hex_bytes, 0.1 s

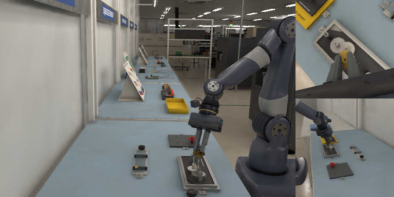R 187 387 991, -26 86 -44, -85 0 52, 13. Camera 481, 0 21 98, 100 -2 0

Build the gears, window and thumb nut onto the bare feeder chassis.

7ED7FE80A800800800FFF
